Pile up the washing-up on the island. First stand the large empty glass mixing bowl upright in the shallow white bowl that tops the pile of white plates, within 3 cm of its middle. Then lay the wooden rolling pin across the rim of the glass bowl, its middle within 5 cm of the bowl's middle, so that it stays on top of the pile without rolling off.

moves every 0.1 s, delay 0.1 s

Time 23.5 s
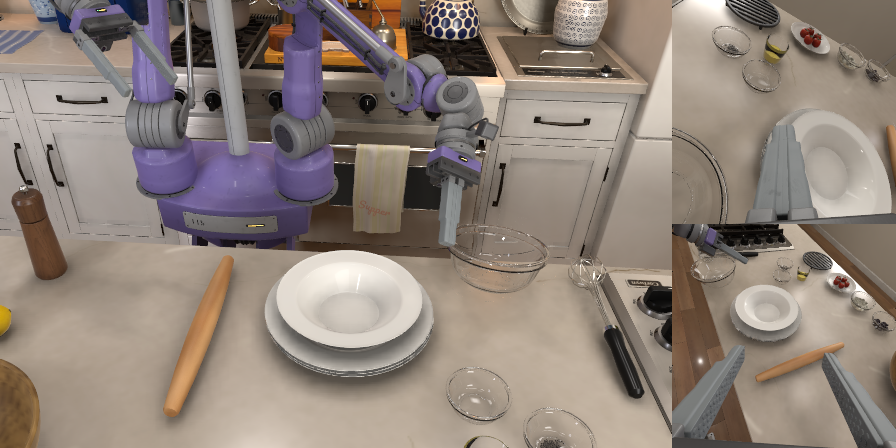C534 R431582462564560451445491417080e395562594 L544629426485558420414453482000e485560546

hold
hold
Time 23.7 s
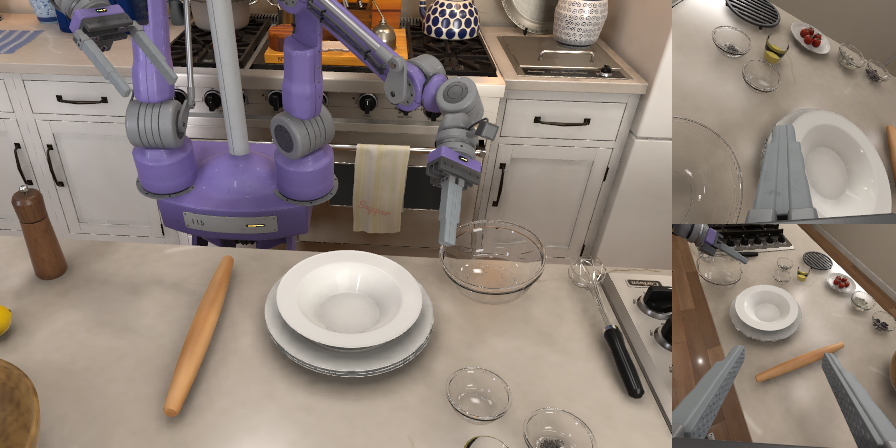C534 R430582462564560451445491417080e395562594 L544629426485558420414453482000e485560546

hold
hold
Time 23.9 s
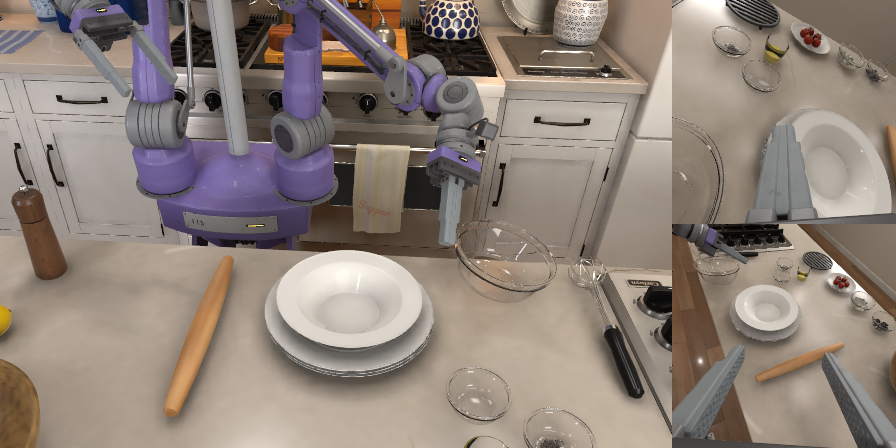C534 R431582462564560451445491417080e395562594 L544629426485558420414453482000e485560546

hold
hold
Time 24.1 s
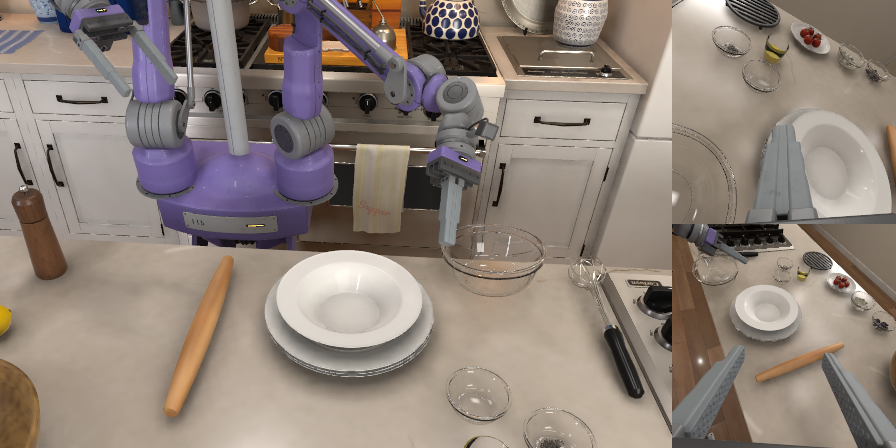C534 R431582462564560451445491417080e395562594 L544629426485558420414453482000e485560546

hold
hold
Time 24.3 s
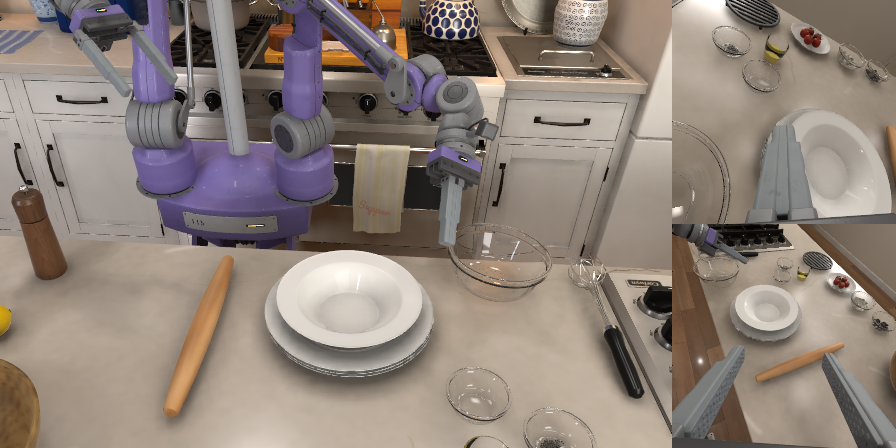C534 R431582462564560451445491417080e395562594 L544629426485558420414453482000e485560546

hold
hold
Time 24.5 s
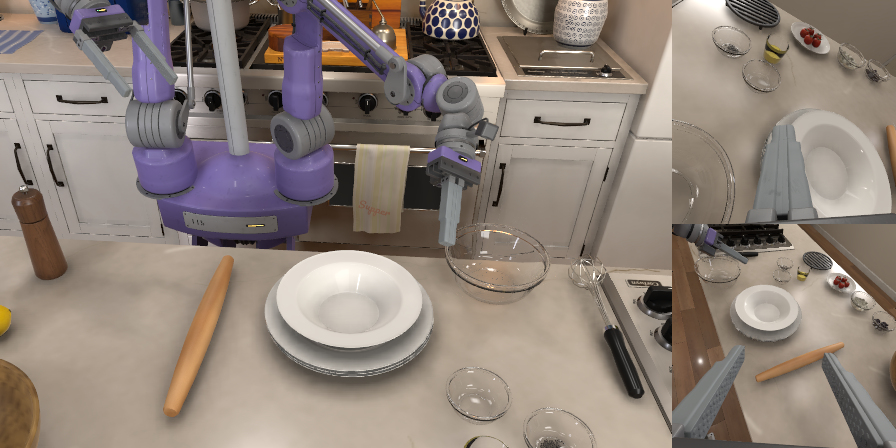C534 R431582462564560451445491417080e395562594 L544629426485558420414453482000e485560546

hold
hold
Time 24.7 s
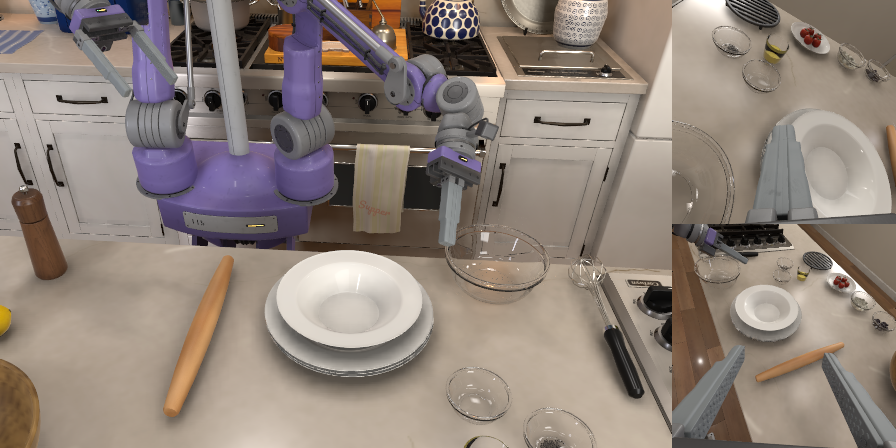C534 R431582462564560451445491417080e395562594 L544629426485558420414453482000e485560546

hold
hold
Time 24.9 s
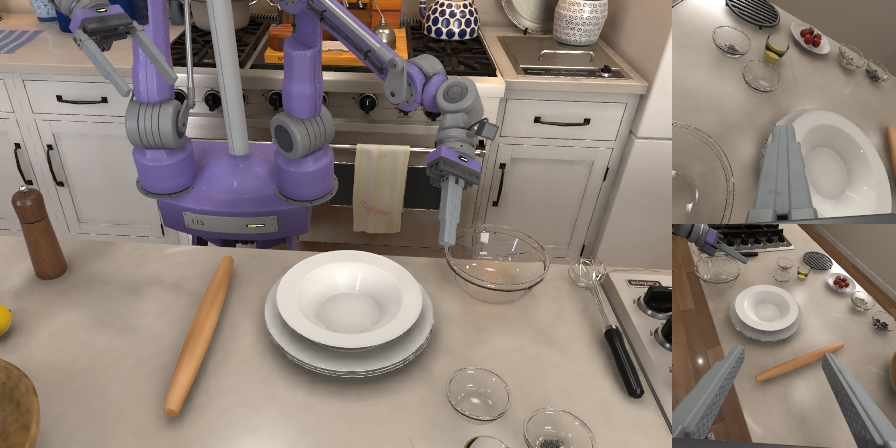C534 R431582462564560451445491417080e395562594 L544629426485558420414453482000e485560546

hold
hold
L506500506500499500510
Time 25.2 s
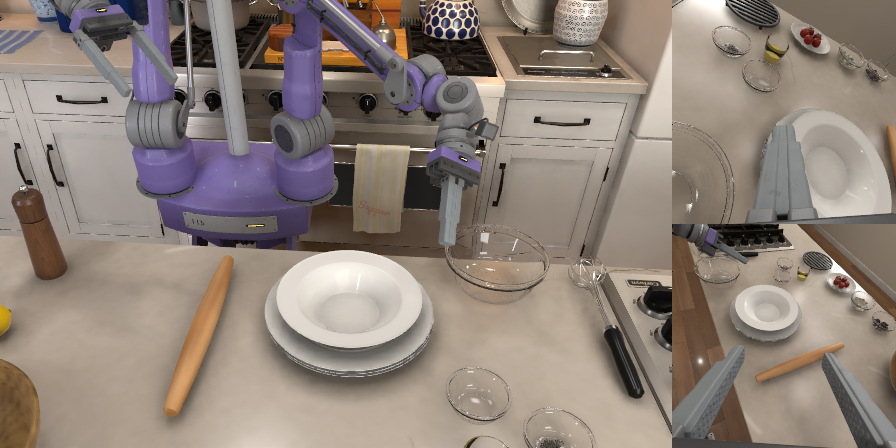C534 R431582462564560451445491417080e395562594 L544629426485558420414453482000e485560546

L513499512500498500500
L520498519500497500500
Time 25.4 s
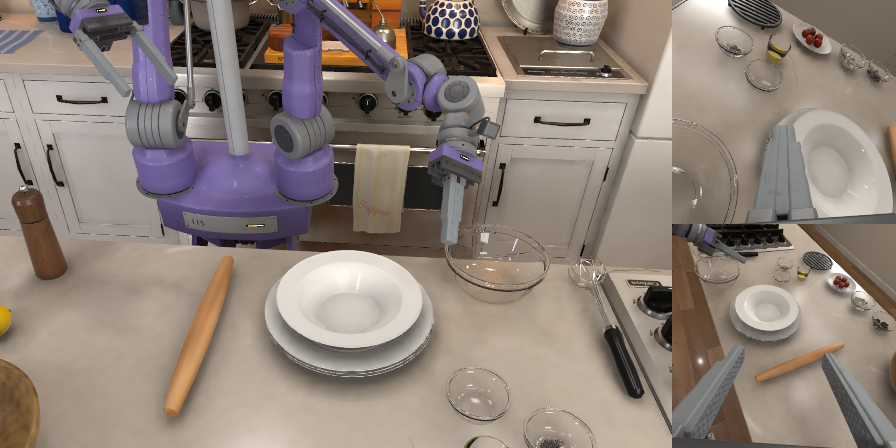C534 R430582462564560451445491417080e395562594 L547629428486558420414453481006e485560546

L526499525500495500512
L533500530500494500500
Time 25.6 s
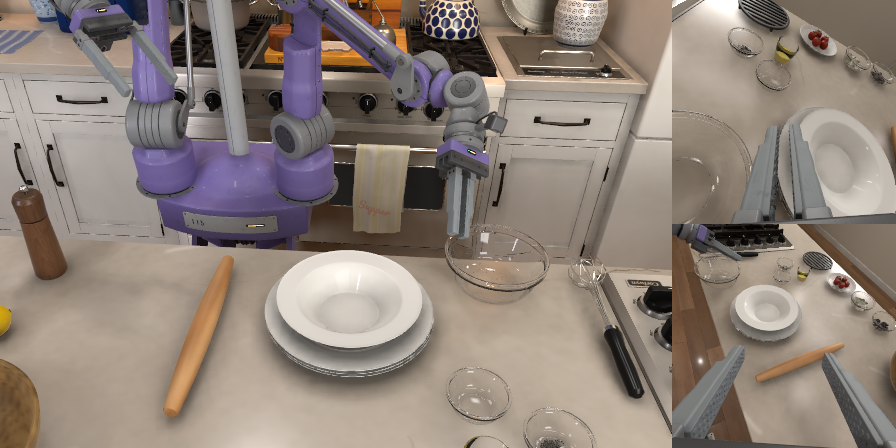C534 R431582462564560451445491417080e395562594 L553629434489558419415453478018e484559547

L539500533500493500508
L541501535501492500500
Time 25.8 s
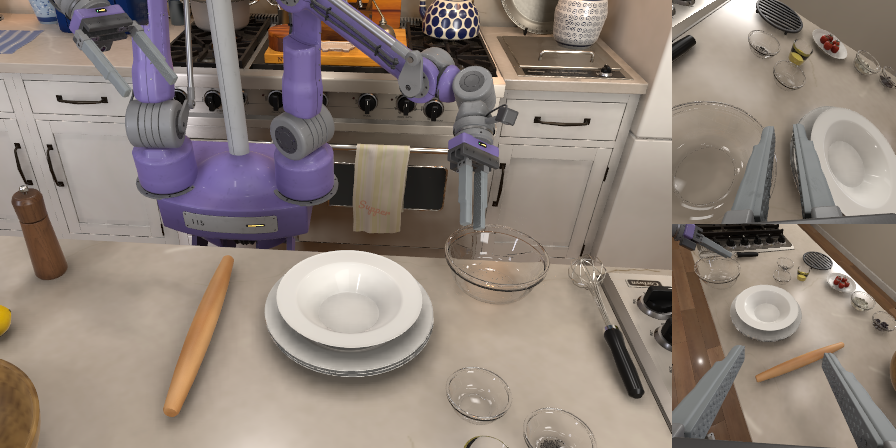C534 R430582462564560451445491417080e395562594 L561629441493558419416452474026e485559547

L542503535501491500509
L542505534500491500500
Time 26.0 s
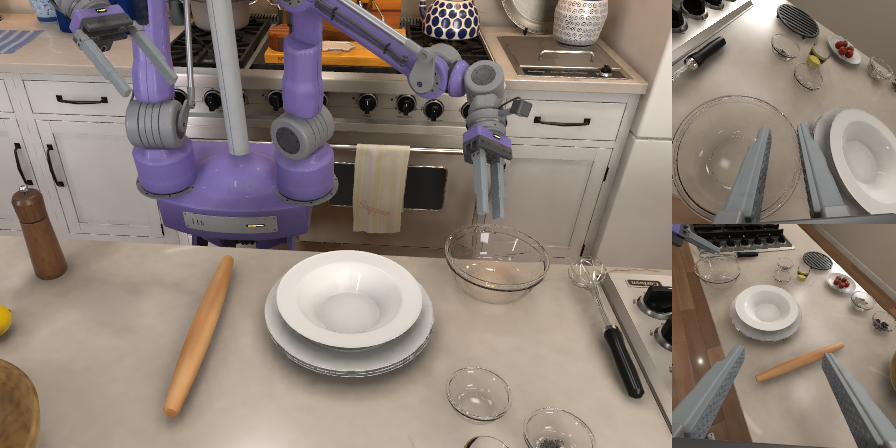C534 R431582462564560451445491417080e395562594 L570629449498558419418453468035e486559547

L542508531500492499506
L538513524501494499500
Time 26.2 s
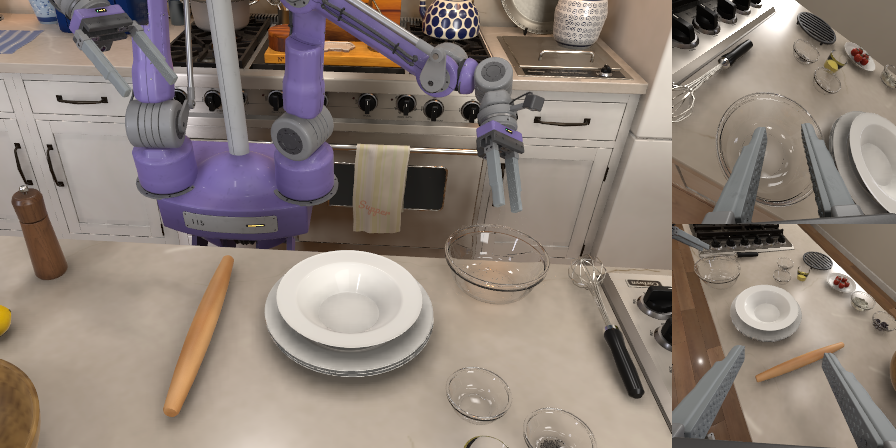C534 R430582462564560451445491417080e395562594 L577630454502558418420452464040e487560547

L532517516501495500503
L521517506
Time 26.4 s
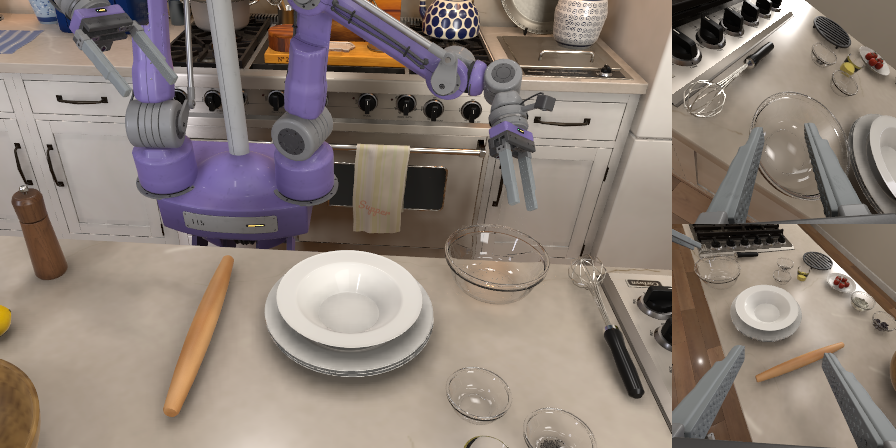C534 R431582462564560451445491417080e395562594 L586634460506558419421453460044e493561545

L511515498
L504510496
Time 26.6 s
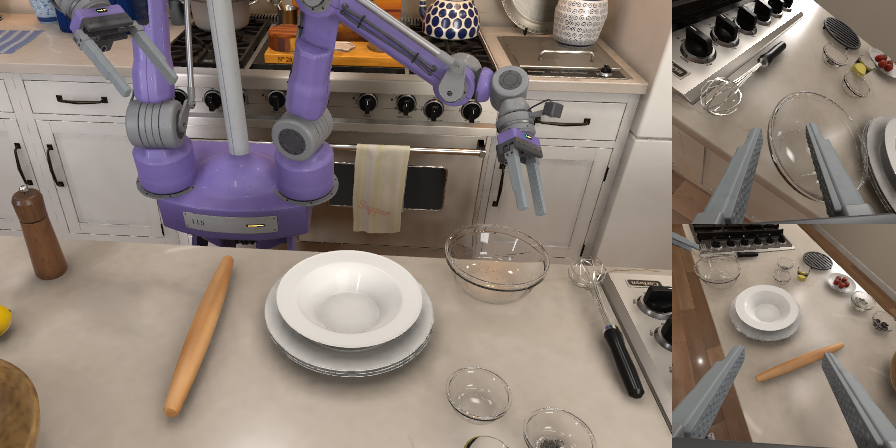C534 R431582462564560451445491417080e395562594 L589638460507558419422453459044e497561543

hold
hold
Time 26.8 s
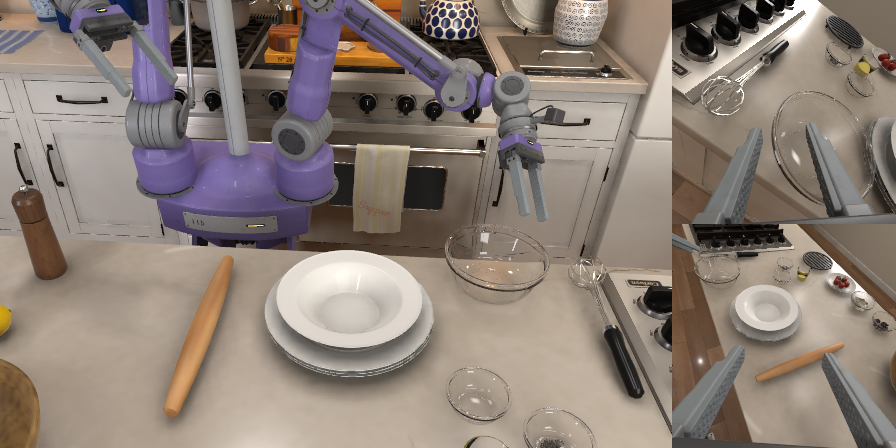C534 R431582462564560451445491417080e395562594 L589639459507558419422453459044e497562543

hold
L501509495
L503519489500500500494
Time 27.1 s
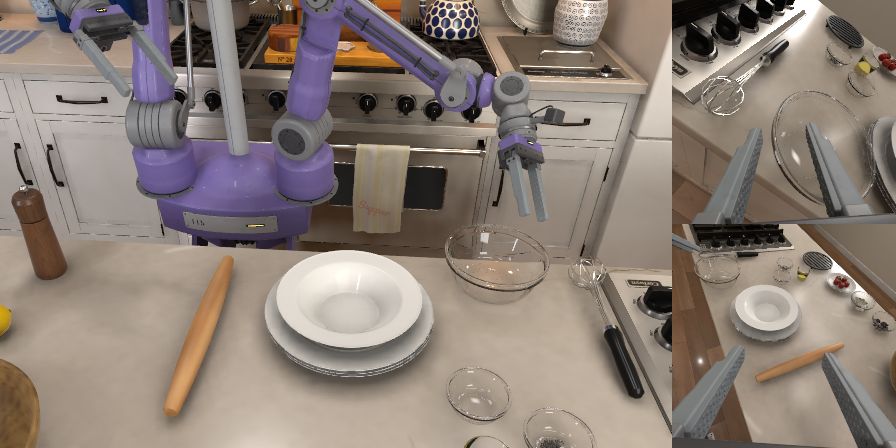C534 R431582462564560451445491417080e395562594 L589639459507558419422453459044e497562543

L503525483
L502527481
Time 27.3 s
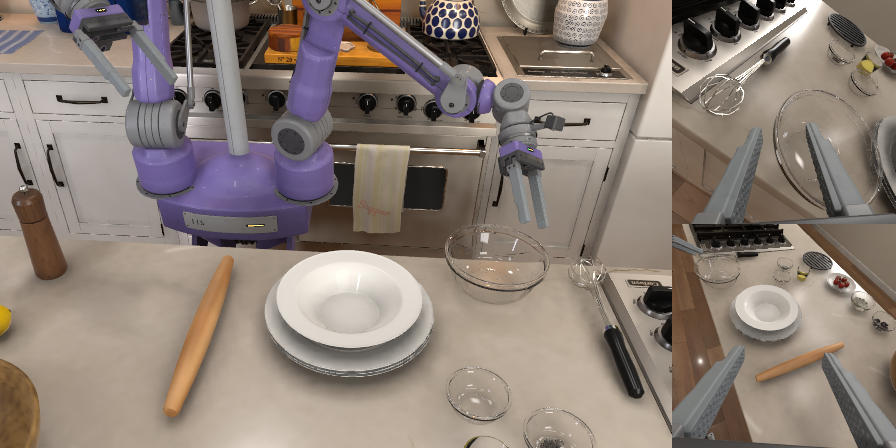C534 R430582462564560451445491417080e395562594 L590644456507558419422453459044e502563540

L500522483
L499515488500500500462
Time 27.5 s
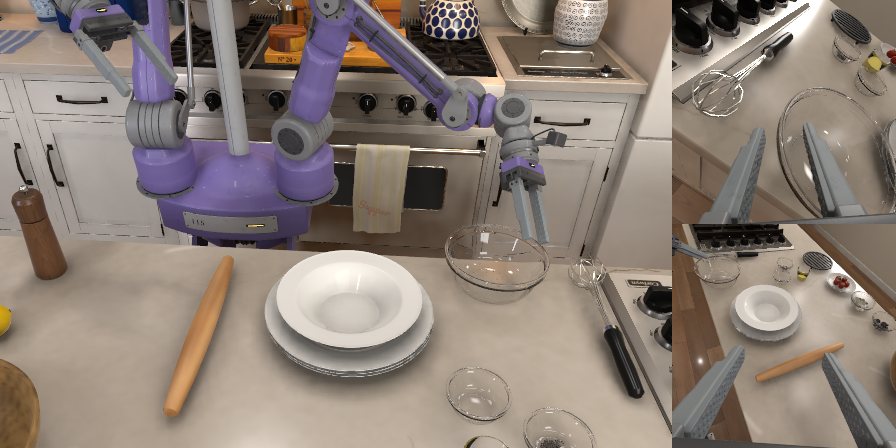C534 R431582462564560451445491417080e395562594 L590650452507558419422453459038e506565538

L499508493
hold
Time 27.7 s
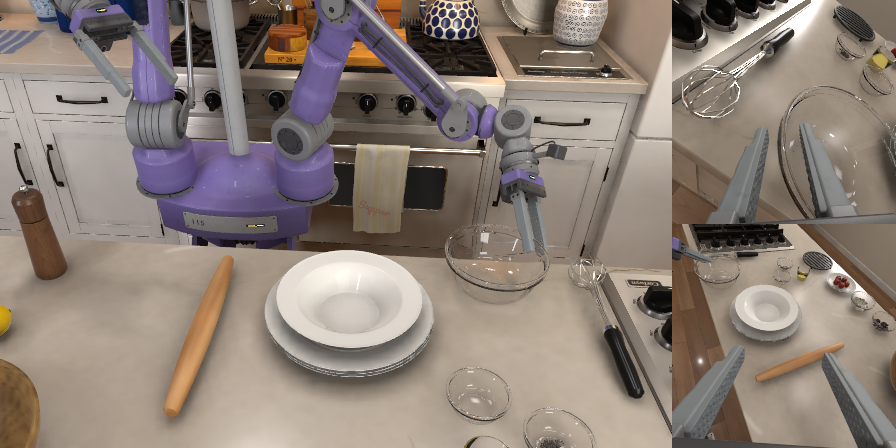C534 R431582462564560451445491417080e395562594 L590653449507558419422453459017e507566536

hold
L499494500
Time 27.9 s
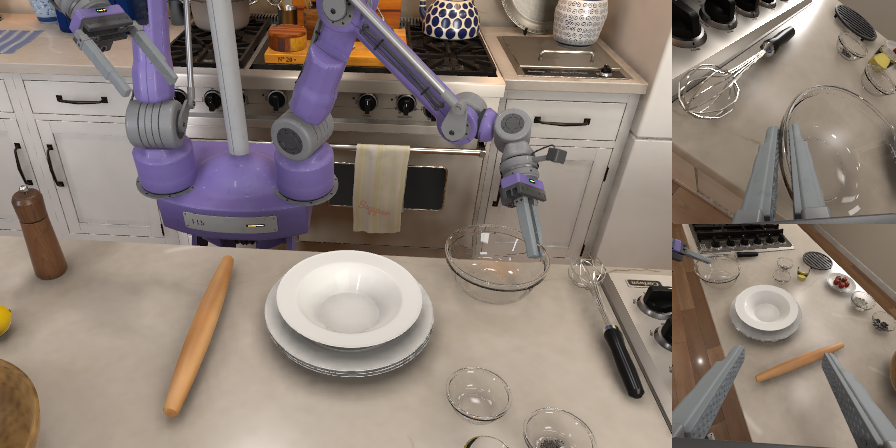C534 R431582462564560451445491417080e395562594 L590653449507558419422453459009e507566536

L499487500
L499480500
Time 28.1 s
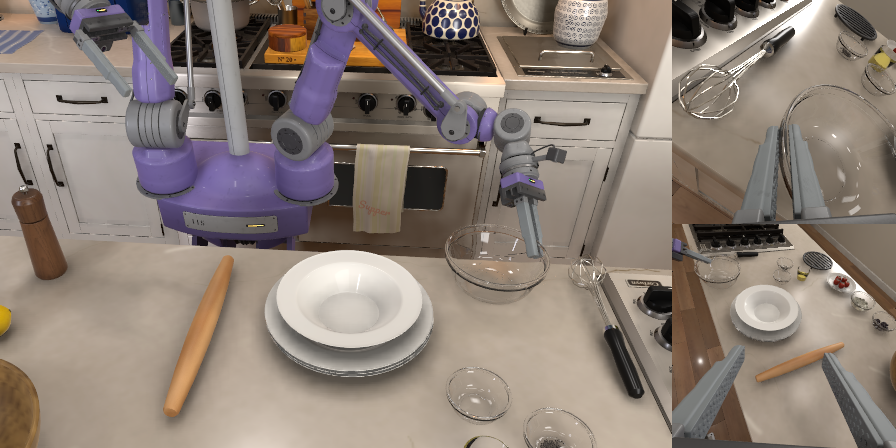C534 R431582462564560451445491417080e395562594 L590652449507558419421453459009e506565537

L499474500
L496469499
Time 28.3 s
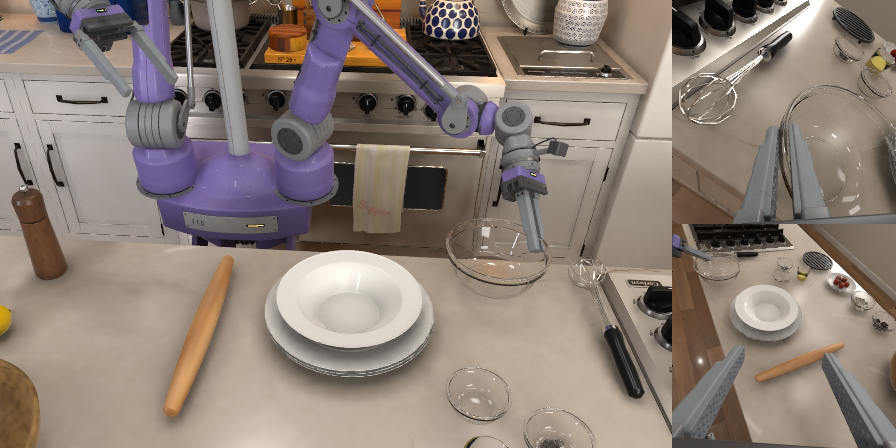C534 R431582462564560451445491417080e395562594 L590648449507559419421454459009e504564538

L491466496499502501500
L480467490499504501500
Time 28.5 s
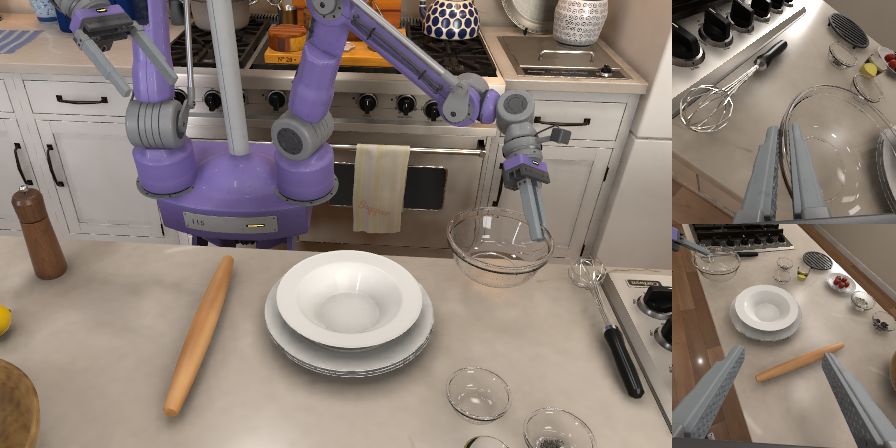C534 R431582462564560451445491417080e395562594 L589640449507559419421454459009e499562540

L469471485499505501500
L460479481499507500500
